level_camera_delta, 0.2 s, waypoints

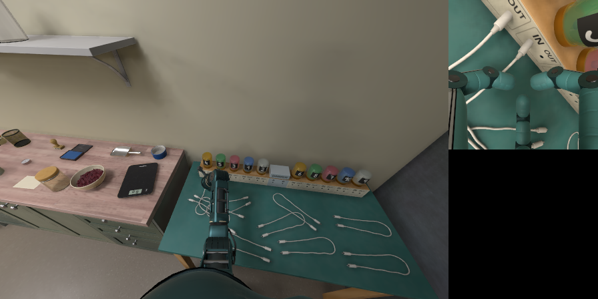R -39 728 518, 20 79 58, 95 -31 8, 22, tips 0 -19 137, 16 9 136, -17 10 136. Base. Head -23 43. Camera 801, 0 68 73, 100 0 0

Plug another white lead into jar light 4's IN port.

R520500487499519501501t500500500i500500500m500501500 B500500500
